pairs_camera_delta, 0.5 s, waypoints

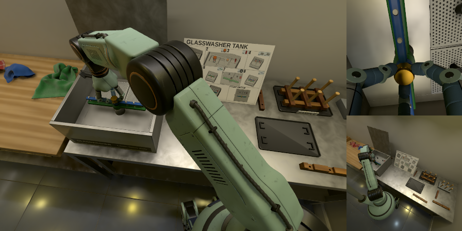R -255 -74 707, 0 53 85, 71 -59 37, 24, tips 0 -20 145, 17 10 145, -18 10 145. Base. Head -8 58. Camera 736, 0 -53 -85

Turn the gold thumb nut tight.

position x=+0 y=-1 z=-1 rotation rx=-0.1 ry=+16.2 rz=+26.7 grip=-15 thumb thumb_x=+0 thumb_y=+21 thumb_z=-12 index index_x=-27 index_y=-14 index_z=-18 middle middle_x=+27 middle_y=-17 middle_z=-18 | base forward=+0 left=+0 turn_left=+0.0
